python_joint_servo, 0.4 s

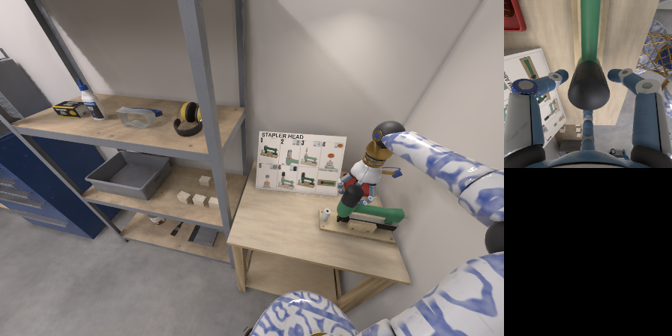R joints 50 50 79 85 -49 84 -128, 554 -48 214, 0 0 -100, -92 40 0, 68, tips 0 -42 147, 37 21 147, -36 21 146. Torso joints 461. Head 18 42. Camera 20 177 732, 71 23 -67, 31 -95 0
arm.servo_j([0.879, 0.873, 1.373, 1.485, -0.856, 1.471, -2.237])
arm.gripper.move(0.068)
arm.move_thumb(0.000, -0.042, 0.147)
arm.move_index(0.037, 0.021, 0.147)
arm.move_middle(-0.036, 0.021, 0.146)
torso.move(0.461)
head.move(0.316, 0.733)

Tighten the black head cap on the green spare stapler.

arm.servo_j([0.895, 0.955, 1.474, 1.485, -0.947, 1.538, -2.802])
arm.move_index(0.036, 0.021, 0.147)
